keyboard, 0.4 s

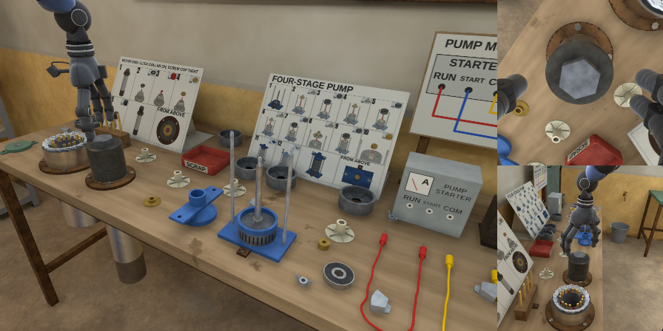R -408 312 808, 0 100 0, -13 0 99, 112, tips 0 -67 177, 15 67 179, -15 67 179. Camera 486, 1 48 88, 100 -2 0

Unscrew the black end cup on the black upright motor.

> d4 f56 w1 e15 x9 thumb 0 1 0 index 0 -2 -1 middle 0 -2 -1
